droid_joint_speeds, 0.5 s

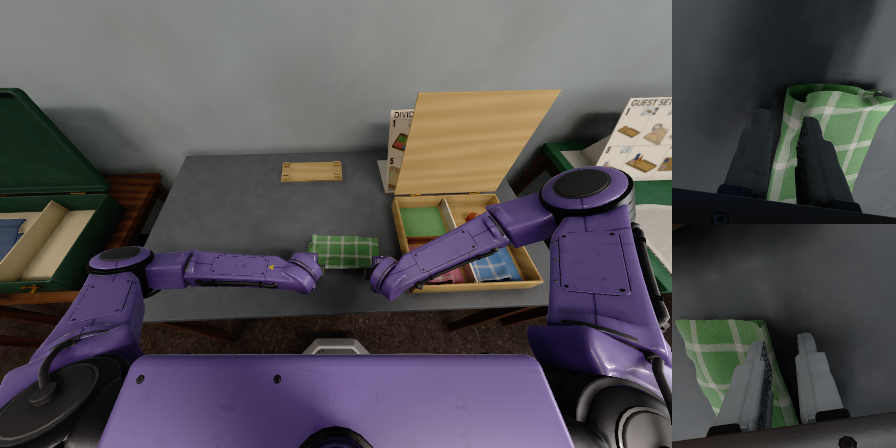R joints 98 31 42 131 -122 -75 53, 372 -126 33, 42 -2 -91, -91 5 -42, 22. L joints 58 40 82 125 -122 -98 31, 384 74 34, 42 -2 -91, 91 -4 42, 22. Torso joints 804. Base. Head 0 57. Camera 120 0 706, 54 0 -84, 0 -100 0

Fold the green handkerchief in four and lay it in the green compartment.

[0.10, 0.03, 0.02, 0.07, 0.11, 0.01, -0.05, 0.77, 0.07, 0.02, 0.03, 0.06, 0.15, -0.06, 0.01, 0.76, 0.000, 0.000, 0.000, 0.000, 0.00, 0.00]
